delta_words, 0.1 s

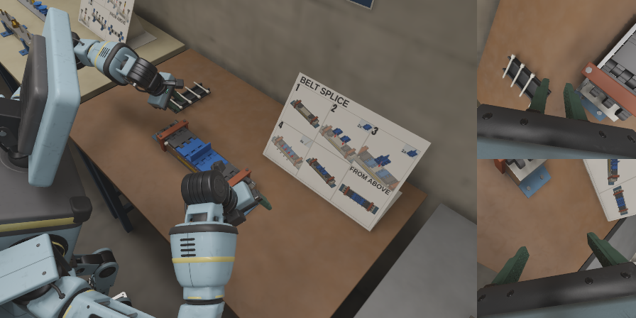R 22 749 448, 45 87 21, 82 -49 28, 100. L -215 801 930, 35 87 35, -33 46 -83, 26. Base. Camera 1789, 0 76 65, 100 0 0

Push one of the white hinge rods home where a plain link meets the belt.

R down 1 tipaway 0 L left 16 down 20 away 41 tipaway 4 cw 13 tipleft 6 B500500500
